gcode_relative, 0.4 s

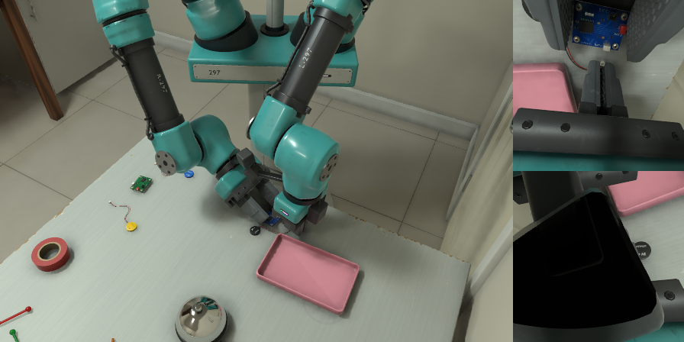R 658 16 23, 51 72 -47, 81 -59 -1, 39. L 686 69 14, -4 -6 -100, -81 59 0, 3. Camera 1184 35 666, -70 -6 -71, -7 100 -1

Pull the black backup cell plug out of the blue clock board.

T1 G91 G1 X-0.9 Y-1.1 Z1.0 A0.0 B0.0 C0.0 S54.2
T2 G91 G1 X1.0 Y1.0 Z1.9 A-0.5 B0.0 C-0.1 S19.8
